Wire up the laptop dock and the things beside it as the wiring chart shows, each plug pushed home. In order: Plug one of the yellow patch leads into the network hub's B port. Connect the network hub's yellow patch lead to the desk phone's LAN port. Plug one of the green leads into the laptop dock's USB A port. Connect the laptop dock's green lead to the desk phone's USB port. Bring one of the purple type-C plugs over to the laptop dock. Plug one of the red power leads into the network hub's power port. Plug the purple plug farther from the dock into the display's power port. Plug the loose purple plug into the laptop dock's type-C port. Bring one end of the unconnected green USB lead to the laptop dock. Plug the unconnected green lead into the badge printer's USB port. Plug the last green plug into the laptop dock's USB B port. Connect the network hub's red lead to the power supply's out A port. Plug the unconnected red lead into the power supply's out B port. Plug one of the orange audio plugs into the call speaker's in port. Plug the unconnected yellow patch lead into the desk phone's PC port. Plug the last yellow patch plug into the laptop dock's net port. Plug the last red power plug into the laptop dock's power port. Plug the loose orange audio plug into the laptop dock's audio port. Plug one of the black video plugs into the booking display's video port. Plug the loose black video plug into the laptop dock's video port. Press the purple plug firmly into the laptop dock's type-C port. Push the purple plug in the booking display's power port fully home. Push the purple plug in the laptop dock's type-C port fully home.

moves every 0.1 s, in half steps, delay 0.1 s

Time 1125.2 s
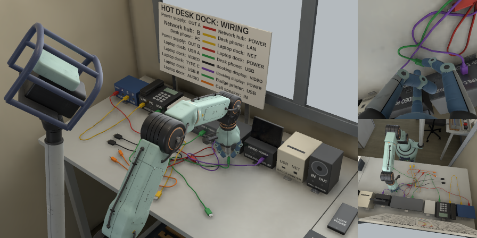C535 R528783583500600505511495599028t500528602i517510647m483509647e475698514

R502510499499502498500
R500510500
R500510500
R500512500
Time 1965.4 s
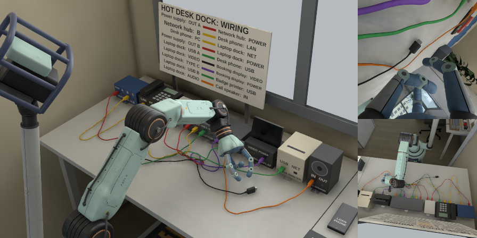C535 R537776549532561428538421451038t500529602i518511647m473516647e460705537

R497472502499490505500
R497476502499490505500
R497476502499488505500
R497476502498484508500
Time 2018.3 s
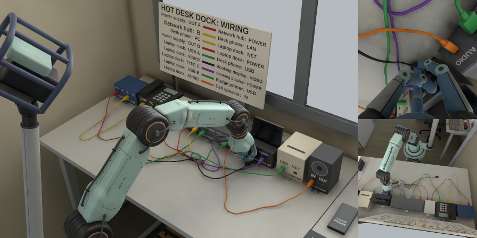C535 R543786581516597518563476573016t500528603i508505647m492505647e463699526

R494500501
R496500500m500499500
R496500500
R494500501t500500501
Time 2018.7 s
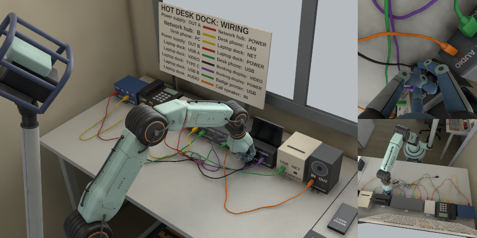C535 R542786581516597518563476573016t500528602i508505647m492505647e462699525

R494500501
R496500500
R496500500
R496502500
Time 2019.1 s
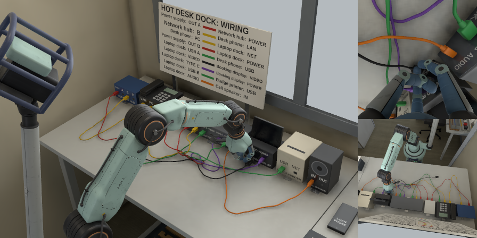C535 R541786582516597518563476573015t500528603i508505647m492505647e462698525

R496502500t500500499
R498500501
hold
hold
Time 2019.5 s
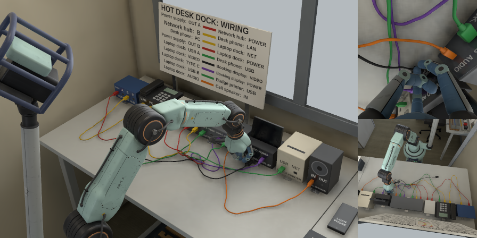C535 R540786582516597518563476573015t500528602i508505647m492505647e461698525

R501496497497500502500
R501492495494500506500t500500501
R503490494492500507500
R503488494492500507500
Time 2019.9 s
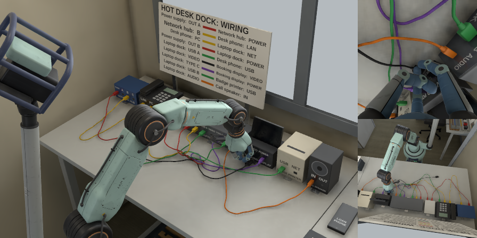C535 R540785581513598515564480574015t500528602i508505647m492504647e462698526

R501490495492500507500
R501492495494500506500
Rt500500499
hold
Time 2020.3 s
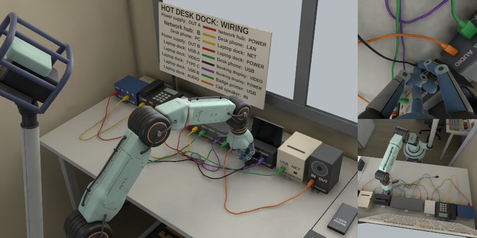C535 R540783580509599511565486575015t500528603i508505647m492504647e464701527

hold
hold
Ri510506500m490506500
Rt500500501i511506500m489507500
hold
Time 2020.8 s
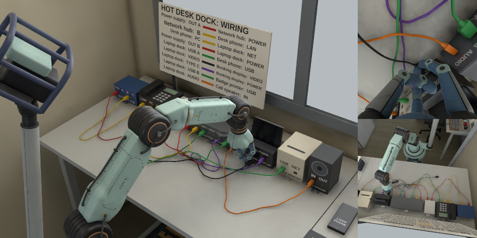C535 R540783580509599511565486575022t500528602i512507647m487507647e464701527

Ri505503500
hold
hold
Rt500500499
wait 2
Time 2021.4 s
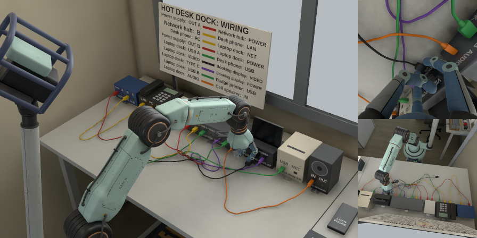C535 R540783580509599511565486575033t500528602i520511647m481511647e464701527

hold
Ri492495500m490506500
Rt500500501m485509500
Rm484509500
hold
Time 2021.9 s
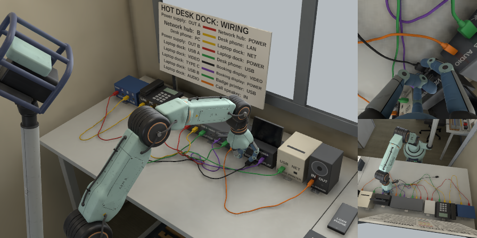C535 R540783580509599511565486575036t500528602i513508647m470517647e464701527

hold
hold
hold
hold
hold
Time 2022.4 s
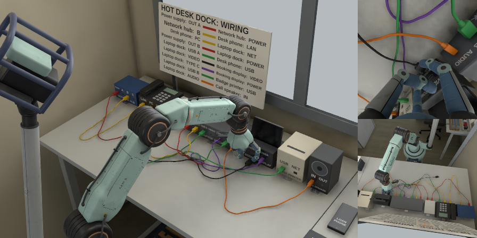C535 R540783580509599511565486575040t500528603i512507647m463521647e464701527

R499504498
R499508498502500499500
R500508500
R499510498502500496500
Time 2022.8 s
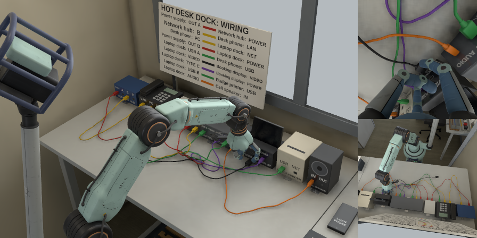C535 R540784579510599511565485575040t500528603i512507647m463521647e464700526

R499510498
R501506497
R502506499502500499500
hold
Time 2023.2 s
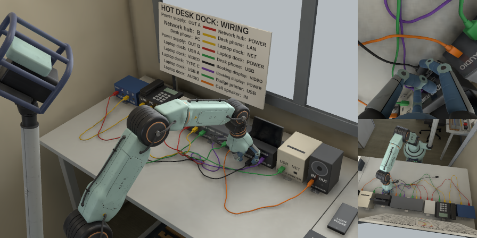C535 R540786579511599512564483575040t500528603i512507647m463521647e463700526

Rm499500499
Rm498501499
R500502500m497501499
R500504500m495501500
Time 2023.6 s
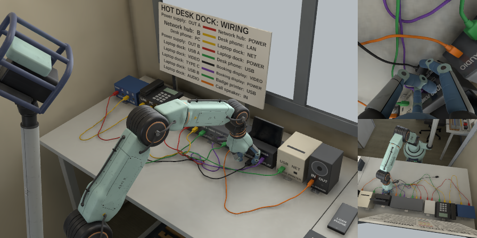C535 R540786579512598513564483575040t500528603i512507647m464521646e463700526

R500508500m495502501
R500512500m494502502
R502498499m495502502
Rm496501502
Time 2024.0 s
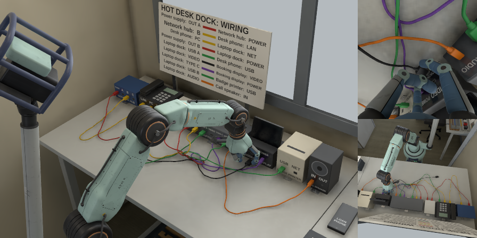C535 R540787579512598513564482575041t500528603i512507647m462522647e463700526

Rm498500501
Rm501498500
Rm504497498
Rm506497497
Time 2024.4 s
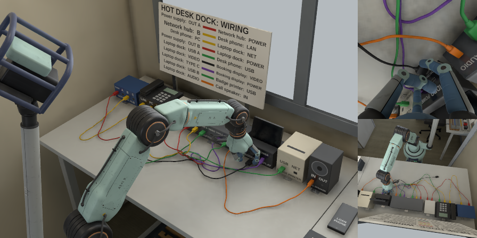C535 R540786579512598513564483575042t500528603i512507647m461522648e463699526

Rm506497496
Rm500500499
R497500502m497502501
R494500506501498502500
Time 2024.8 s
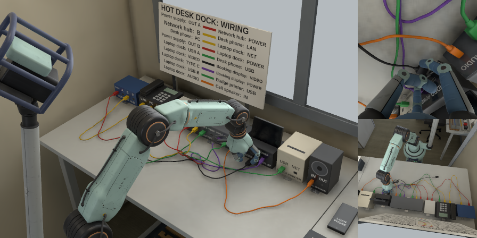C535 R540786579512598513564483575038t500528603i512507647m466519645e463700526

R494500506
hold
hold
hold
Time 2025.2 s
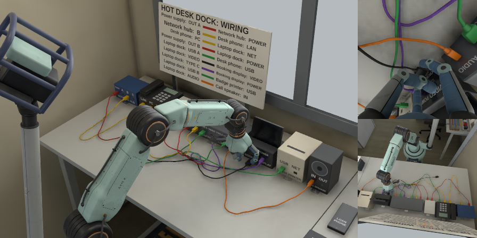C535 R539786580511599513564483575040t500528603i512507647m463521646e463700526

hold
R500504500
R502506499500502500500
R502508499
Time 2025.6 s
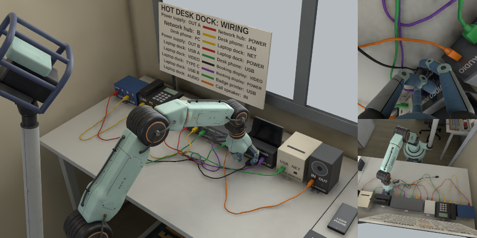C535 R539787580511599513564483575040t500528603i512507647m463521646e463700526

R502508499
R502508499
R502508499
R502508499
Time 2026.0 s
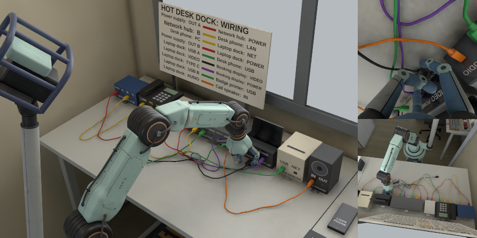C535 R540789580511599513564483575040t500528603i512507647m463521646e464700526

R502506499
R500500500
Ri500501501
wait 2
Ri501502500
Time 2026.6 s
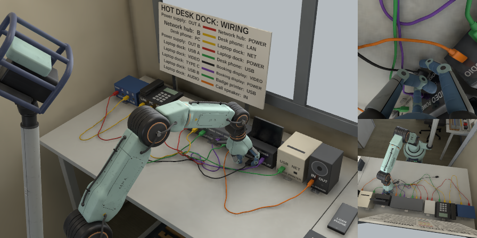C535 R540789580511599513564483575040t500528603i511507647m463521646e464700526

hold
Ri502502500
R497500502i502500500
R495500503
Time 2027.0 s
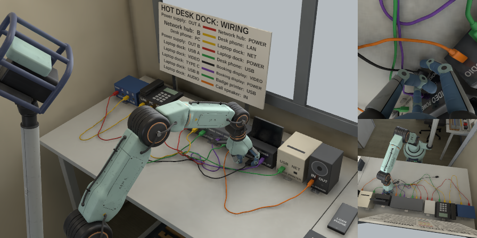C535 R540789580511599513564483575041t500528603i512508647m463521646e464700526

R494500506i500498500
R492500507i499499500
R491500505
R493500504i499500500
